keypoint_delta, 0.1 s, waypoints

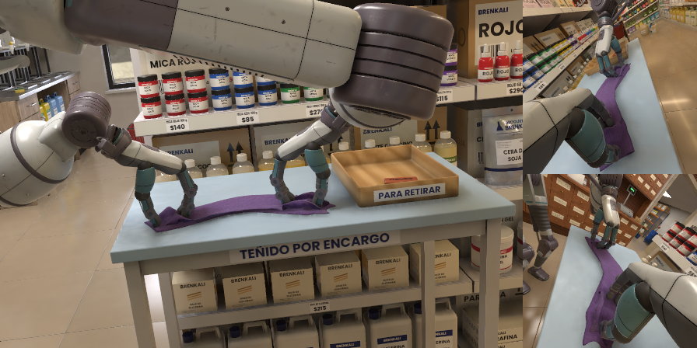R 47 383 1100, -3 100 1, -90 -3 43, 45, tips 21 24 153, 30 90 155, 6 90 154. L -225 384 1076, 4 100 2, -86 4 -51, 41, tips 21 -27 153, 30 -88 155, 6 -89 154. Base. Camera 406, -3 28 96, 100 9 0

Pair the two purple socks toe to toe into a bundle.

R497503503494499502509501495t500503500i500494500m500495500 L503502503508500504492500495t500495500i500506500m500505500 B500500500
